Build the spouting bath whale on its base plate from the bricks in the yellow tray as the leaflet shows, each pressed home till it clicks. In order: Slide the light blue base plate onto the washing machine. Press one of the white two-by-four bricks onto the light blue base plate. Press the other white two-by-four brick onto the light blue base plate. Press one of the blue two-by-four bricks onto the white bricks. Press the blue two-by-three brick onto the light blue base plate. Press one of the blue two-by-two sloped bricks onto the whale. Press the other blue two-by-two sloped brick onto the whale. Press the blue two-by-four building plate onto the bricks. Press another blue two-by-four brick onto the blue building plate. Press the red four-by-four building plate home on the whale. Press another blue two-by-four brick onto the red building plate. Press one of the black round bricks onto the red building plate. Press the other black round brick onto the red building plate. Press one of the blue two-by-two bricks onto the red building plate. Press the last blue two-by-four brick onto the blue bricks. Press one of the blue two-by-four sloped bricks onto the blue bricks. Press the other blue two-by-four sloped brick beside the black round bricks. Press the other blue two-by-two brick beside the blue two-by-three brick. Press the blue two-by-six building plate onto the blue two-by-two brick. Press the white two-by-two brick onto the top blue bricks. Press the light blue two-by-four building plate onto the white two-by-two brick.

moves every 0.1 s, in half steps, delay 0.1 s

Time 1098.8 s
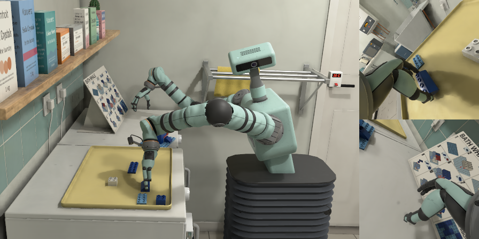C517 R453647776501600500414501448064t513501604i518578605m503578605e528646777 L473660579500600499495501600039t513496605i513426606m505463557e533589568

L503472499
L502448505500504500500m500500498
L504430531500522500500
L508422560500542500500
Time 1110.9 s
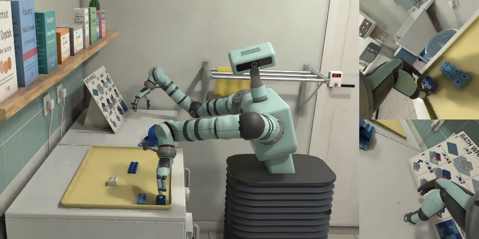C517 R453647776501600500414501448064t513501604i518578605m503578605e528646777 L487655553500600500502500600024t513486605i513436605m505463562e556594550

L502516501
L502510501
L502504501t500497500i500503500
Lt500492500i500505500
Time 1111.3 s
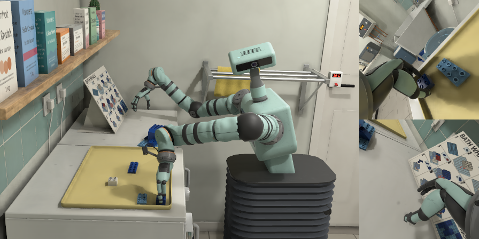C517 R453647776501600500414501448064t513501604i518578605m503578605e528646777 L487660553500600500502500600024t513486605i513436605m505463562e555595550

Lt500490500i500505500
Lt500495500i500506500
Lt500499499i500504499
Lt500494498i501510498m500500498
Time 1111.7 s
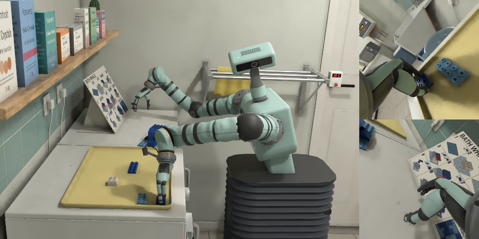C517 R453647776501600500414501448064t513501604i518578605m503578605e528646777 L487660553500600500502500600016t513480605i513439606m505463562e555595550

Lt501487496i502514496m500500497
Lt501485496i502514496
Lt501485496i502515496m500500497
hold
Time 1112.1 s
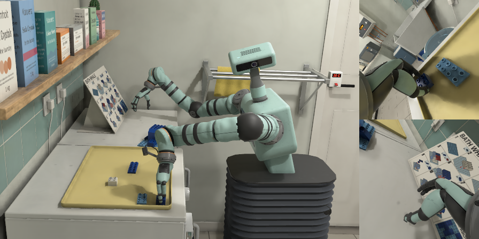C517 R453647776501600500414501448064t513501604i518578605m503578605e528646777 L487660553500600500502500600015t513480604i513441605m505463559e555595550

Lm500500497
hold
L504492500
L504472500m500500498
L502448505499504502500
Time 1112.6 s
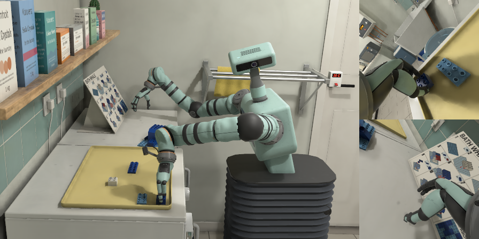C517 R453647776501600500414501448064t513501604i518578605m503578605e528646777 L487659552500600500502500600015t513480604i513441605m505463556e555595550

L498430530500522500500
L495422563500540500500m500499498
L491434592500550500500
L488452611500550500500
